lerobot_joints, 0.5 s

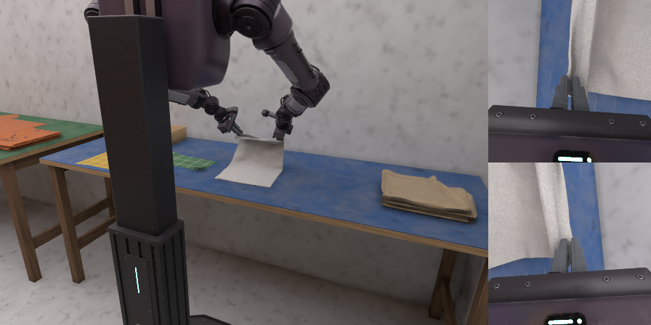R joints 45 21 -61 54 -21 -17 -12, 702 -94 158, 64 32 -70, 75 -6 66, 4. L joints 39 18 -43 51 -28 -18 -30, 702 105 157, 61 -38 -70, -76 0 -65, 5. Torso joints 940. Base. Camera -706 -543 576, 86 38 -35, 41 -91 0
{"right_j1.pos": 44.5, "right_j2.pos": 21.0, "right_j3.pos": -61.2, "right_j4.pos": 53.7, "right_j5.pos": -20.9, "right_j6.pos": -17.2, "right_j7.pos": -12.4, "right_grip.pos": 4, "left_j1.pos": 38.8, "left_j2.pos": 17.7, "left_j3.pos": -42.7, "left_j4.pos": 50.8, "left_j5.pos": -28.0, "left_j6.pos": -17.7, "left_j7.pos": -30.5, "left_grip.pos": 4, "t1.pos": 939.8, "forward.pos": 0.0, "left.pos": 0.0, "turn_left.pos": 0.0}

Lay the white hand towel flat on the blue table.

{"right_j1.pos": 48.6, "right_j2.pos": 12.5, "right_j3.pos": -62.0, "right_j4.pos": 35.5, "right_j5.pos": -20.5, "right_j6.pos": -9.1, "right_j7.pos": -15.6, "right_grip.pos": 4, "left_j1.pos": 46.0, "left_j2.pos": 10.3, "left_j3.pos": -44.3, "left_j4.pos": 31.0, "left_j5.pos": -26.9, "left_j6.pos": -9.8, "left_j7.pos": -35.3, "left_grip.pos": 5, "t1.pos": 939.9, "forward.pos": 0.0, "left.pos": 0.1, "turn_left.pos": 0.0}
